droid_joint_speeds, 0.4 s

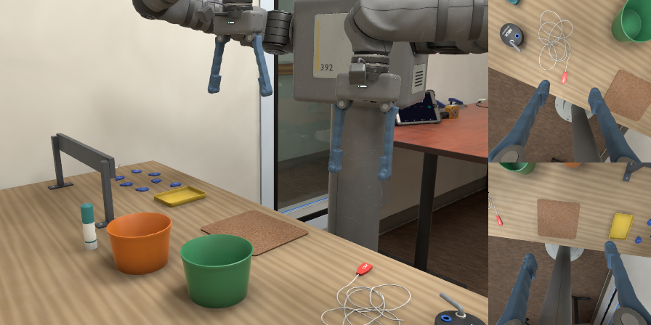R joints 106 38 -86 121 -111 117 -138, 400 -115 314, 0 0 -100, 4 -100 0, 124. L joints 94 50 -92 121 -128 105 -141, 471 196 201, 14 0 -99, 2 -100 0, 73. Camera 1204 485 423, -78 -57 -26, -59 81 -2

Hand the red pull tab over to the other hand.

[0.00, 0.00, 0.00, 0.00, 0.00, 0.00, 0.00, 0.00, -0.43, 0.12, -0.25, 0.17, -0.75, -0.51, 0.39, 0.75]
